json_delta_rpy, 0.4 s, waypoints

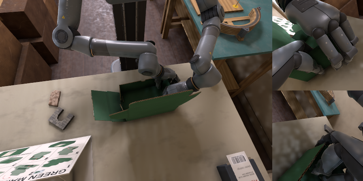R 472 82 837, 22 6 -97, -30 95 -1, 51, tips 17 13 123, 27 80 124, 6 81 124, -16 81 121. L 540 87 825, 0 -7 -100, 2 100 -7, 16, tips 17 -31 127, 25 -64 126, 6 -63 128, -14 -62 121. Base. Camera 827 -145 1520, -45 10 -89, 20 98 1

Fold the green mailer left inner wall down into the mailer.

{"right": {"position": {"x": 1.0, "y": 0.1, "z": -10.5}, "rotation": {"roll": 0.3, "pitch": 0.5, "yaw": -0.5}, "thumb": {"thumb_x": -0.1, "thumb_y": -0.4, "thumb_z": 0.0}, "index": {"index_x": 0.3, "index_y": 0.1, "index_z": 0.0}, "middle": {"middle_x": 0.0, "middle_y": -0.4, "middle_z": 0.1}, "ring": {"ring_x": 0.0, "ring_y": 0.2, "ring_z": 0.0}}, "left": {"position": {"x": 0.2, "y": -0.1, "z": -1.9}, "rotation": {"roll": 0.0, "pitch": 0.0, "yaw": 0.2}, "grip": 0.02, "thumb": {"thumb_x": 0.9, "thumb_y": -13.6, "thumb_z": -2.2}, "index": {"index_x": -0.8, "index_y": 4.7, "index_z": -1.9}, "middle": {"middle_x": 0.0, "middle_y": 6.8, "middle_z": -2.7}, "ring": {"ring_x": 0.4, "ring_y": 4.1, "ring_z": -1.6}}, "base": {"forward": -0.1, "left": 0.0, "turn_left": 0.0}}
